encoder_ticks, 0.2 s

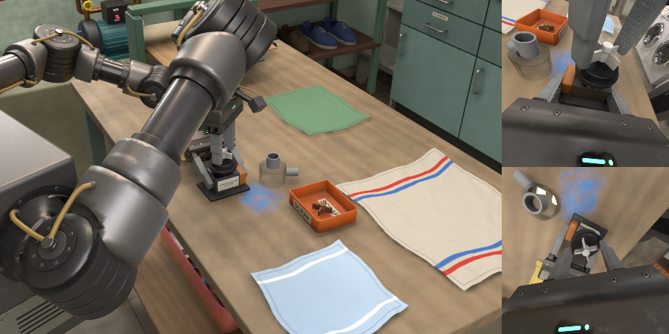R joints 121 -8 -124 77 -59 38 -116, 559 5 94, 0 0 -100, -93 -38 0, 52. L joints 88 24 -111 76 -14 50 -117, 568 8 24, -27 -87 -41, -95 30 0, 72. Torso joints 641. Camera -175 -752 736, 62 57 -54, 68 -73 1
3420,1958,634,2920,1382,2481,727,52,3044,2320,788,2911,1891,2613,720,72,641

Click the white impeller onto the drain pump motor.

3420,1958,632,2918,1382,2483,725,55,3044,2315,784,2908,1888,2612,719,62,641
